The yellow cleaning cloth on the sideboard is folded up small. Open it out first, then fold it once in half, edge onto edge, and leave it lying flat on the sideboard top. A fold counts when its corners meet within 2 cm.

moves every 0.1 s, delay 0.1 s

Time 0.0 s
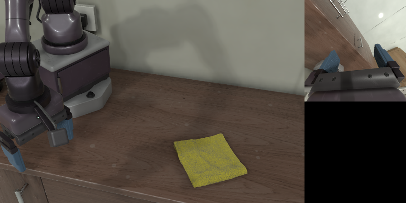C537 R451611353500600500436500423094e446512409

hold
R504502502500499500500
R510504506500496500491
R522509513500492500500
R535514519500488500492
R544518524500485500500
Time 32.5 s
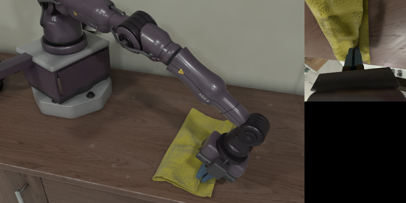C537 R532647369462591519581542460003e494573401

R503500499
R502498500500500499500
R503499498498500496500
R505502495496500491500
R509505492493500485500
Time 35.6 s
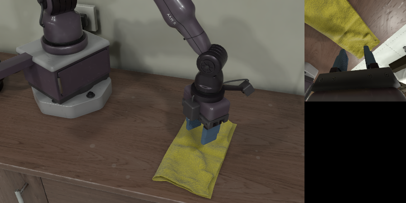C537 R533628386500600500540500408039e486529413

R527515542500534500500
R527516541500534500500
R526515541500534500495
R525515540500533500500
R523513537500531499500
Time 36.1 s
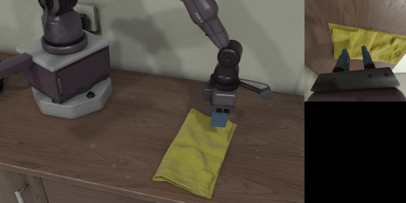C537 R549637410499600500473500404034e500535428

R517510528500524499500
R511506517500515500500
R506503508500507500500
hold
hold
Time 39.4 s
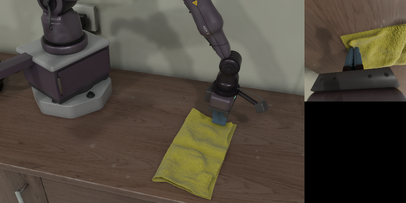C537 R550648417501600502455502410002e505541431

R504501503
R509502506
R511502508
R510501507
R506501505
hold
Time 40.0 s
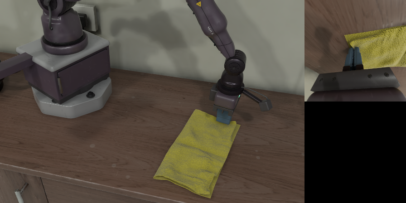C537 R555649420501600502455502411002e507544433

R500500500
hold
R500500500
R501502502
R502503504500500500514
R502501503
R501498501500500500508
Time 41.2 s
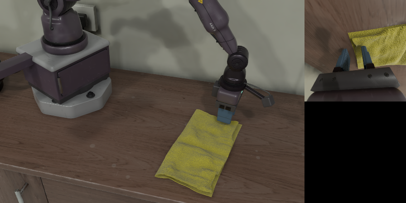C537 R556644422501600502455502410044e505539435

R503453506499500501509
R502459505
R502471503
R501485501
R501495500499500500500
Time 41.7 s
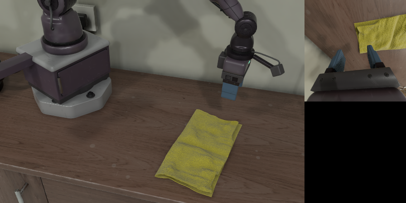C537 R557624425500600501455501410060e500529438

hold
R500501500
hold
hold
hold
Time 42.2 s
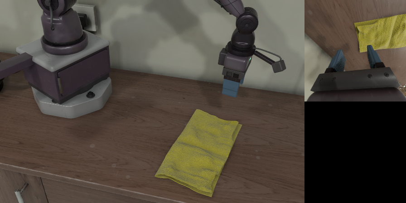C537 R557624425500600500455500410060e500529439

hold
hold
hold
hold
hold
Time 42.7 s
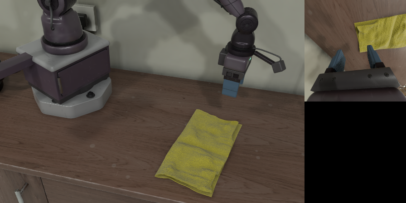C537 R557624425500600500455500410060e500529439

done
